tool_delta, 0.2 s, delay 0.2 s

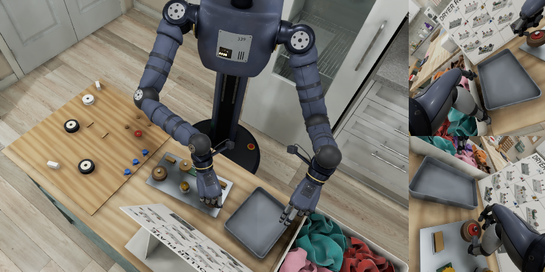R 76 1011 450, 0 100 0, 36 0 -93, 24, tips 16 20 107, 17 74 108, 6 43 74, -10 40 66, -22 39 59. L 335 956 396, 0 100 0, 54 0 84, 96, tips 15 12 123, 24 -105 124, 6 -106 125, -10 -40 66, -21 -39 60. Base. Camera 1075, 4 82 58, 100 -5 0

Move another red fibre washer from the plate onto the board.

R500499514500500500499t500501500i500500500m500500501r500499500l501500500 L500500500t500500500i500500500m500500500r500500500l500500499
